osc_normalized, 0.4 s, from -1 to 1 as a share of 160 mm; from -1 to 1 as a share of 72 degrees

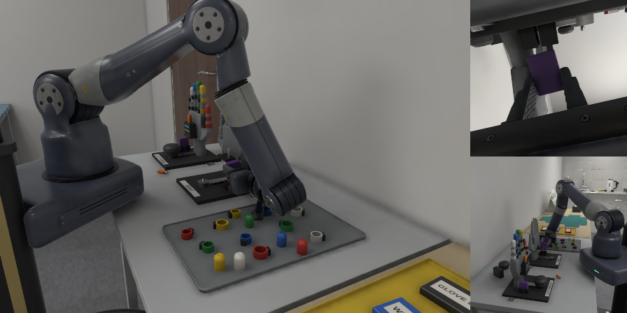R 289 -281 76, 58 81 -7, -81 58 -10, 33. Base. Camera -424 -663 362, 84 45 -30, 47 -88 0

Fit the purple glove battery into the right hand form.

[-0.004, 0.006, -0.027, 0.003, -0.004, -0.003, 0.53, 0.000, 0.000, 0.000]
